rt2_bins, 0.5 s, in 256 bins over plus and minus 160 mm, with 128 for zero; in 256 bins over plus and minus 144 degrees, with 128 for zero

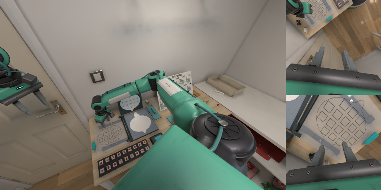R 605 -154 111, 1 0 -100, -51 86 0, 47. L 605 61 445, 0 0 -100, -44 90 0, 47. Base. Camera 118 -59 751, 54 -52 -66, -69 -73 0

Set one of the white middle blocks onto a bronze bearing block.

0 152 134 148 128 128 127 146 128 128 128 128 128 128 146 128 128 128
